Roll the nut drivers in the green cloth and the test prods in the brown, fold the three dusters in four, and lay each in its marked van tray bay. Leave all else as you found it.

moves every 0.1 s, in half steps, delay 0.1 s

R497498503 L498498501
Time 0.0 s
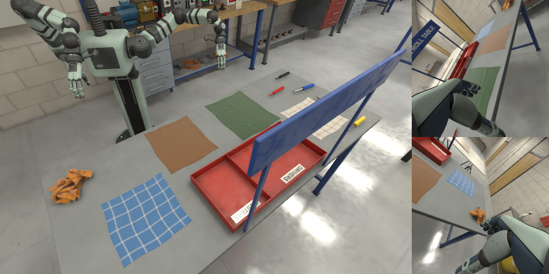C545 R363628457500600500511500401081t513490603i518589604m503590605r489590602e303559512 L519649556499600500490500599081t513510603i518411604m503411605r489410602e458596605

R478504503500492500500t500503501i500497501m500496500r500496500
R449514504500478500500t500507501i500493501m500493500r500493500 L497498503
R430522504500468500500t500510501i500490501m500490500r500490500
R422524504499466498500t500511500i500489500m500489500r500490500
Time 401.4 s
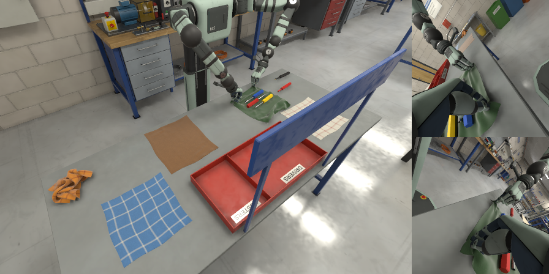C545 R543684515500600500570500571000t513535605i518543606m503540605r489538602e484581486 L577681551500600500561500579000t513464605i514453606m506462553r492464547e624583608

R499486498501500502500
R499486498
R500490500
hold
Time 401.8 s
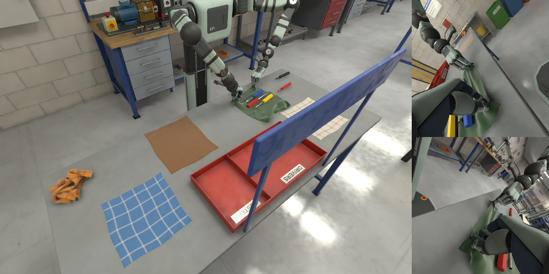C545 R543682514499600500570500571000t513535605i518543606m503540605r489538602e484579486 L577681552500600500561500579000t513464605i514453606m506462553r492464547e624583608

hold
hold
R503492497 L503492497
R506484494499502498500 L506484492500504500500
R506480494 L509480489
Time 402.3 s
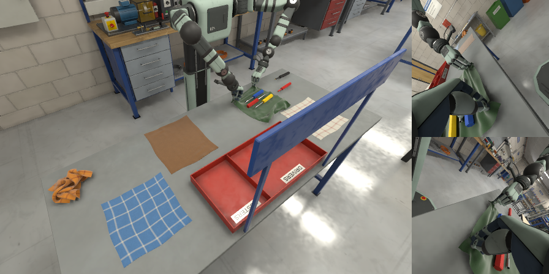C545 R544680514500600500570500571000t513535605i518543606m503540605r489538602e484578486 L578680551500600500561500579000t513464605i514453606m506462553r492464547e624582609

R506480494 L509480489500504500500
R506482494500502500500 L509480489498504501500
R506484494 L507480489501506502500
R506484492501502502500 L511484488503504503500
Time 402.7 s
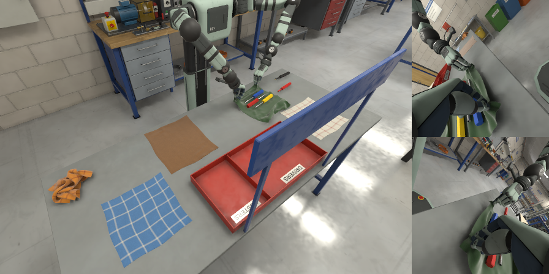C545 R546676512500600500571500570000t513535605i518543606m503540605r489538602e483575487 L580676548499600500565500576000t513464605i514453606m506462553r492464547e623578608

R507486489504502505500 L512488486506504504500
R509488489506500506500 L512488486506504506500
R509490489508500506500 L513488487506504506500
R509490489508502506500 L511490488506504506500
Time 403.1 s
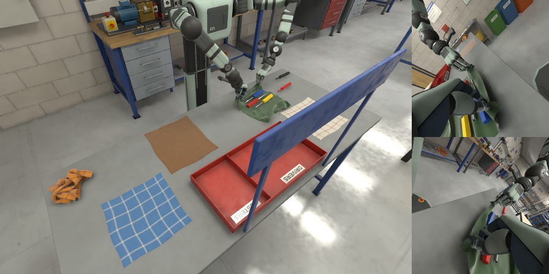C545 R548674509496600504572500570000t513535605i518543606m503540605r489538602e485574487 L583673545495600505567500575000t513464605i514453606m506462553r492464547e623576606

R510488491506502506500 L510490486506504504500
R508488491506502506500 L510488486506502506500
R509490489506500506500 L512488486506502506500
R510494486506500506500 L514494485506504506500
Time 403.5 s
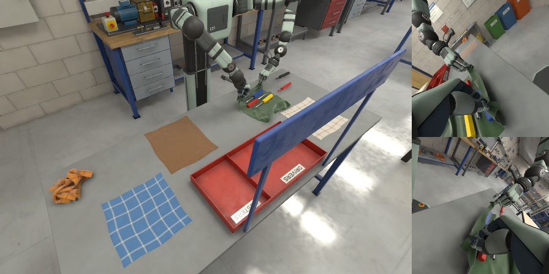C545 R550671507491599509572500569000t513535605i518543606m503540605r489538602e487574488 L586671542490599509568500573000t513464605i514453606m506462553r492464547e622575603

R513498483509502508500 L517498482509506508500
R515500482509502508500 L517500480509506510500
R517500482509502508500 L517500480507504508500
R515498482509502508500 L517500480507504508500
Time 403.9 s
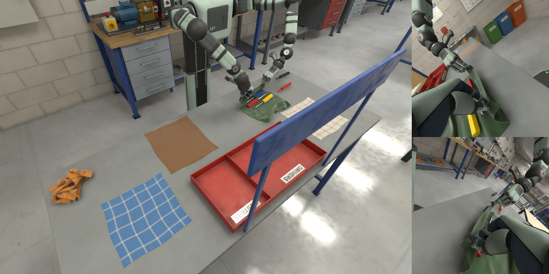C545 R553671504486598515573500568000t513535605i518543606m503540605r489538602e491576489 L589671538485598515571500571000t513463605i514453606m506462553r492464547e621575598

R514498485507502508500 L515498482507504508500
R508498491 L507498489506502504500t508474486
Rt504530485 Lt508478488i503515490
L498498501500500500500t508481489i503513492
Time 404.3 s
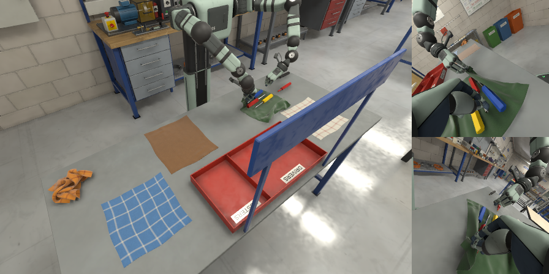C545 R556671501481596519574501568000t513535605i518543606m503540605r489538602e495580490 L592671535481596520572500569000t508454602i516466600m505461552r492464547e619577593

L497498503t508482489
R496500501502500499500
R498500501
R496500501500500500500 Lt506490496i502505496m500500499r500499498
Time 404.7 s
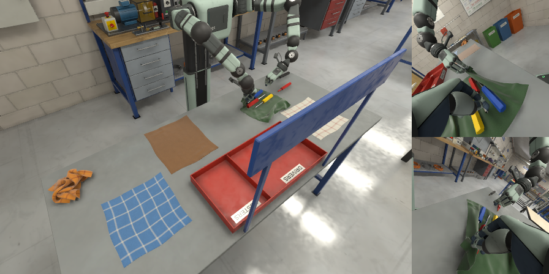C545 R556671501482596520574500568000t513536605i519544606m503541605r489538602e495580490 L592671535481596520572500569000t508454601i516466600m505461552r492464547e619577593

R496498506 L496498506t505499501i501497500m500499498 B502500500
R492498509 L491498511t504506503i500491502m500500499 B505500500
R489498512 L491498511t504505503m500502502r500500501 B507500500
R488500514 L490500514m500503503r500501503 B509500500
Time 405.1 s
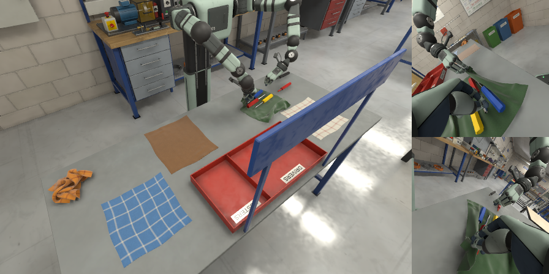C545 R555671501482596520574500568000t513536605i519544606m503541605r489538602e495579489 L592671536481596520572500569000t507456602i516462600m505461552r492463546e621577593

R485500518 L485500518i500494502m500502504r500502504 B511500500
R482498523 L482498523t503502501e505506515 B513500500
R483498525 L483498525t503502501i501495502m500502504r500501502 B513500500
R481498525 L481498527i501495502 B514500500
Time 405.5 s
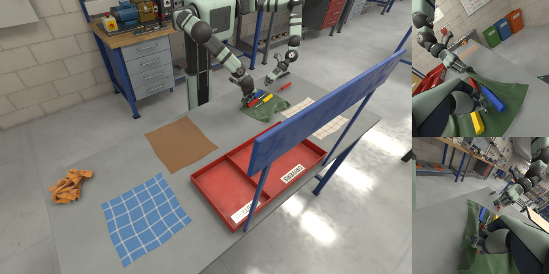C545 R556671501482596520574500568000t513536605i519544606m503541605r489538602e496577483 L592671535481596520572500569000t508457603i517461601m505462554r492465549e625577592

R480498528 L480498528t502503501r500500501 B515500500
R480500528 L479500526 B516500500
R479500526 L481498525 B515500500
R480498523e488500495 L481498525i501495502 B515500500
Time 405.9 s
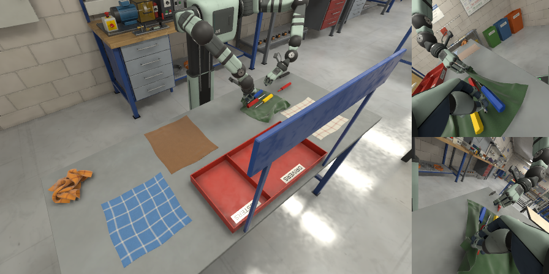C545 R555671501482596520574500568000t513536605i519544606m503541605r489538602e497575477 L592671536481596520572500569000t508457603i517461601m505463554r492465550e630576591

R481498525e488502495 L481498525t501504501 B514500500
R483498525e491502497 L483498525 B513500500
R483498520 L485500519i501495502 B511500500
R487498517 L487498517 B509500500
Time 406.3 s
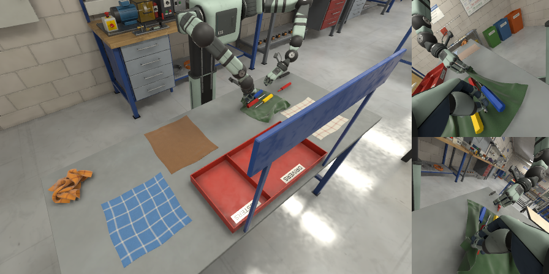C545 R555671502482596520574500568000t513536605i519544606m503541605r489538602e497575473 L592671536481596520572500569000t508458603i518460601m505463555r492465550e633575590

R489498512 L488498514t500508503i500489503m500500507r500501505 B507500500
R492498509 L492498509i500491503 B505500500
R494500506 L494498506i499492502 B503500500
R495500504 Lt501501500i498495501
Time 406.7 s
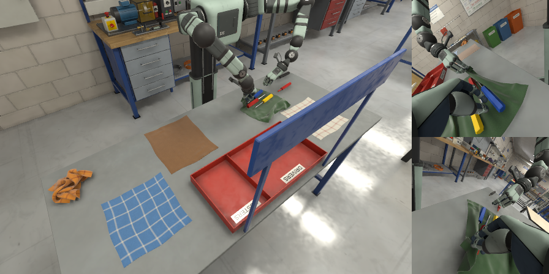C545 R555671501482596520574500568000t513536605i519544606m503541605r489538602e498575470 L592671536481596520572500569000t508465605i518450604m505463562r492466555e635575589

Lt502499499i498497500
Li498498500
Lt502494498i499499499
Lt502484493i500510496m501500498r500500498
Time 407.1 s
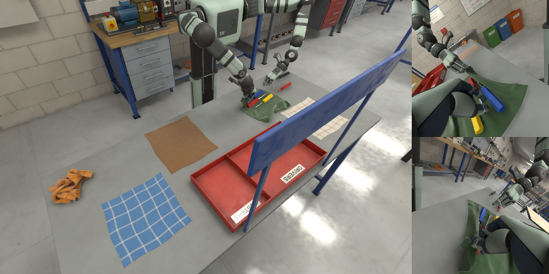C545 R555671502482596520574500568000t513536605i519544606m503541605r489538602e498575470 L592671536481596520572500569000t510464605i516446604m505463563r492466555e636575589

Lt504475488i502520492m501500497
Lt504477487i502520491r500500497
Lt503487493i499511495m500500497
Lt501501500i497495502m500500498r500500498
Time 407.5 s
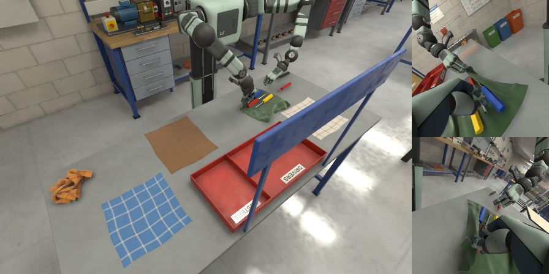C545 R555671502482596520574500568000t513536605i519544606m503541605r489538602e498575470 L592671536481596520572500569000t508451599i515460599m505461560r492466552e635575589

Lt503509504i500486506m500500498r500500498
Lm500500498r500500498
Lt502508503m500500498r500499498
Li500490503m500501499
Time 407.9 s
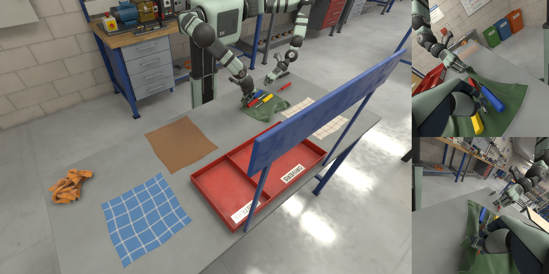C545 R555671502482596520574500568000t513536605i519544606m503541605r489538602e498575470 L592671536481596520572500569000t508453600i516455602m505461558r492466550e635575589

Lm500502499r500499500
Lt502502501i500497501
Lt502490495i501511496r500500501
Lt504480490i503521491m500501499r499500500
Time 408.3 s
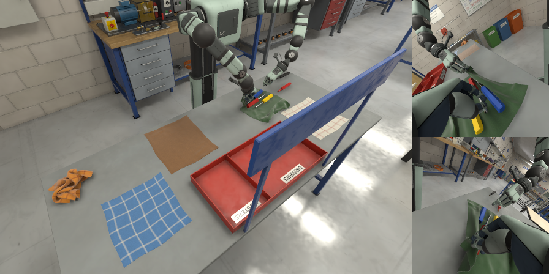C545 R555671502482596520574500568000t513536605i519544606m503541605r489538602e498575470 L592671536481596520572500569000t511458601i516448605m505463557r492465550e635575589

Lt504480489i502521490m500500498r500499498
Lt503488494i498510495m500500498
Lt500501501i496492504m500500498
Lt502509505i499485506m500500498r500499498
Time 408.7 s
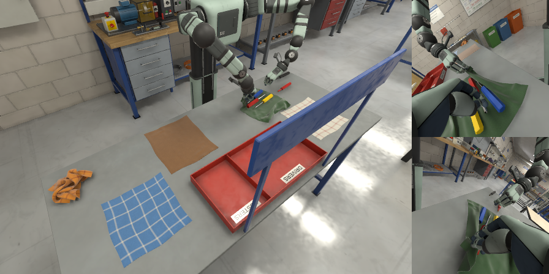C545 R555671502482596520574500568000t513536605i519544606m503541605r489538602e498575470 L592671536481596520572500569000t510450598i517461599m505461556r492464548e635575589

Lt501510505i498484506
Lm500501499r500501500
Lt501509503i499488504m500502500r500501502
Li500490503m500503501r500501503
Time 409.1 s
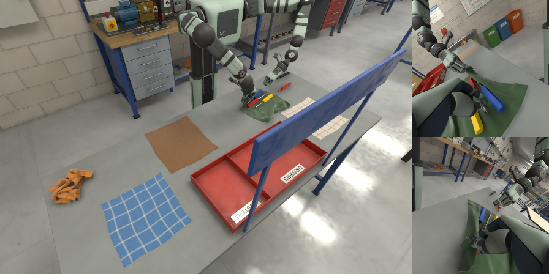C545 R555671502482596520574500568000t513536605i519544606m503541605r489538602e498575470 L592671536481596520572500569000t508453600i516454603m505461555r492464547e635575589

hold
Lt502496499i501504499m500501502r500501502
Lt503485493i502515494m500500501
Lt504478488i502523489m500500499r500500499
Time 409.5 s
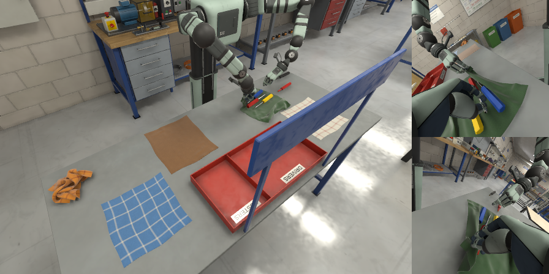C545 R555671502482596520574500568000t513536605i519544606m503541605r489538602e498575470 L592671536481596520572500569000t511456601i517450604m505463557r492465550e635575589

Lt503484492i501516493m500500498r500500498
Lt503495498i500504499m500500498
Lt504503502i501493503m501500498r500499498
Lt501509503i496486505m500500498r500499498
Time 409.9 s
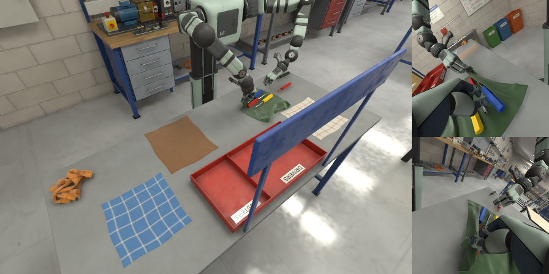C545 R555671502482596520574500568000t513536605i519544606m503541605r489538602e498575470 L592671536481596520572500569000t510452599i518458601m505462556r492465549e635575589

Lr500499500
Li499491502m500501500r500500501
Lm500501502r500501502
Lt501492497i501509497r500501502
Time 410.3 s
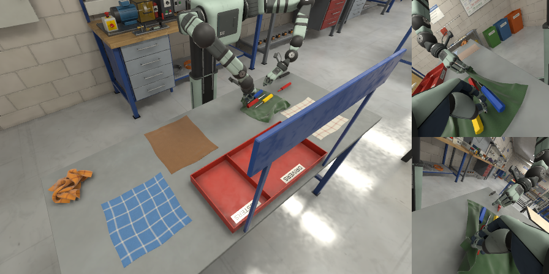C545 R555671502482596520574500568000t513536605i519544606m503541605r489538602e498575470 L592671536481596520572500569000t511460602i515446605m505462555r492464548e635575589

Lt503481491i502519492
Lt504478489i502522490m500500499r500499499
Lt504482490m500500498
Lt503493496i500506498m500500498r500499498
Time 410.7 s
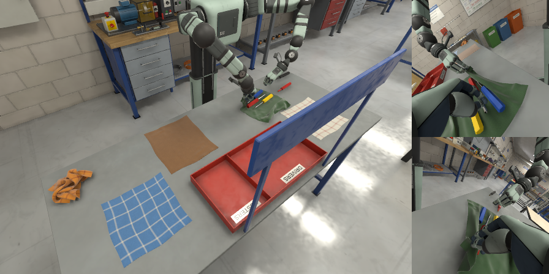C545 R555671502482596520574500568000t513536605i519544606m503541605r489538602e498575470 L592671536481596520572500569000t507453599i514457601m505462555r492464549e635575589

Lt505501500i502495502m500500498r500499498
Lt504508503i501488505m500500498
Lm501501498
Li499493502m501501501r500501502
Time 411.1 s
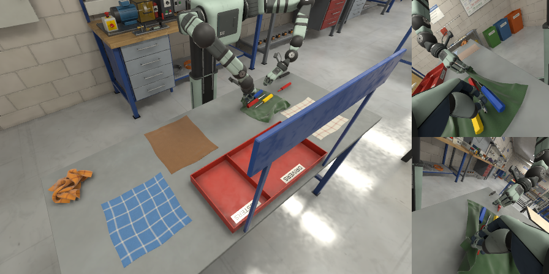C545 R555671502482596520574500568000t513536605i519544606m503541605r489538602e498575470 L592671536481596520572500569000t509456600i516449605m505462554r492463547e635575589

Lt502498500i500503499m500501503r500502503
Lt502487494i501515494
Lt504478488i503523489m500501500r500500501
Lm500500498r500499499
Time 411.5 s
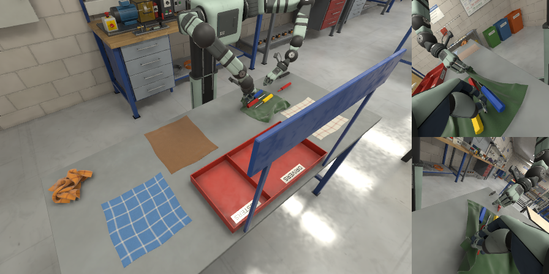C545 R555671502482596520574500568000t513536605i519544606m503541605r489538602e498575470 L592671536481596520572500569000t511456601i516450604m505463556r492465550e635575589

Lt504490495i503510496r500499498
Lt504499499i502500500m500500498
Lt503507502i501492503m500500498r500499498
Lt502507502r500500499
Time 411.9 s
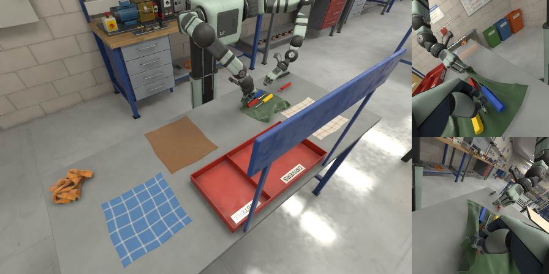C545 R555671502482596520574500568000t513536605i519544606m503541605r489538602e498575470 L592671536481596520572500569000t510456600i516449604m505462554r492464548e635575589

Lm500500501r500500501
Lt502493497i501508497m500501503r500501503
Lt504482491i503519492m500501502r500501502
Lt504478489i503522489m500500499r499500500
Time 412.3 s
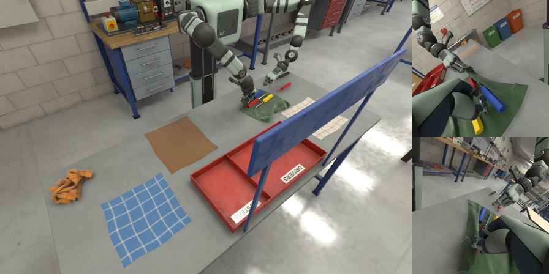C545 R555671502482596520574500568000t513536605i519544606m503541605r489538602e498575470 L592671536481596520572500569000t511457600i516449604m505463555r492464549e635575589

Lt503486493i501514494r500499498
Lt502497499i499503499m500500498
Lt505504502i501493503m500500498r500499498
Lt502509503i497488504
